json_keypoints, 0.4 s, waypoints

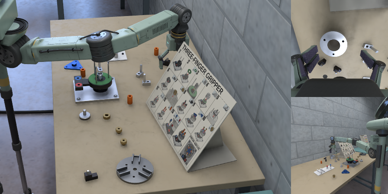R 857 165 84, -2 2 -100, -94 -34 1, 115. Base. Camera 825 -1556 1139, -4 81 -58, 100 7 3
{"arm": {"points": [859.5, 162.8, 204.2, 920.4, 187.8, 83.2, 793.3, 142.0, 85.2]}, "base": [0.0, 0.0, 0.000]}

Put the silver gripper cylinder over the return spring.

{"arm": {"points": [878.9, 169.6, 179.4, 941.9, 194.3, 59.6, 815.1, 148.1, 59.4]}, "base": [0.2, 0.4, 0.000]}
